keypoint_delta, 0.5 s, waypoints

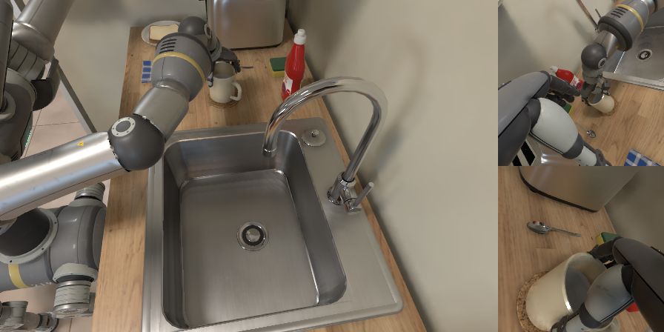R -67 548 719, 0 100 0, 58 0 81, 75, tips 12 -6 104, 18 83 105, 3 81 106, -10 78 103, -23 79 90. L -298 267 762, 0 100 0, -93 0 36, 81, tips 13 10 103, 18 -89 104, 3 -89 105, -11 -90 102, -24 -88 86. Camera 1541, 2 81 59, 100 -3 0

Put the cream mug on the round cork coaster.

R500507500496501497503501503t500499500i500501500m500501500r500501500l500500500 L499500500
